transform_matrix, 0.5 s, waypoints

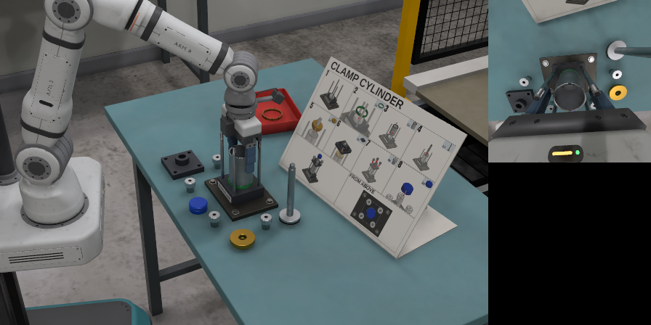R 513 -95 111, 0 0 -100, 32 -95 0, 75. Camera 336 -1386 1027, 12 81 -58, 99 -14 0
matrix: 0.949 0.316 -0.002 0.513 0.316 -0.949 0.001 -0.095 -0.002 -0.001 -1.000 0.111; gripper: 0.075

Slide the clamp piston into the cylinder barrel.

matrix: 0.949 0.316 -0.002 0.523 0.316 -0.949 0.000 -0.106 -0.002 -0.001 -1.000 0.188; gripper: 0.037
